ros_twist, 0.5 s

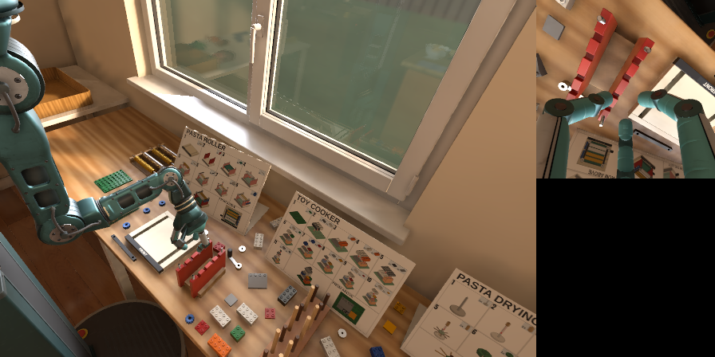R 342 -77 143, 0 0 -100, -28 96 0, 36, tips 0 -27 153, 23 13 153, -23 13 153. Base. Camera 105 -622 918, 53 55 -64, 77 -63 10

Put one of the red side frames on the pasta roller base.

twist: {linear: {x: -0.008, y: -0.009, z: -0.092}, angular: {x: 0.00, y: 0.00, z: 0.00}}
gripper: {position: 0.036}
thumb: {thumb_x: 0.000, thumb_y: 0.000, thumb_z: 0.000}
index: {index_x: 0.000, index_y: 0.000, index_z: 0.000}
middle: {middle_x: 0.000, middle_y: 0.000, middle_z: 0.000}
cmd_vel: {linear: {x: 0.000, y: 0.000}, angular: {z: 0.000}}
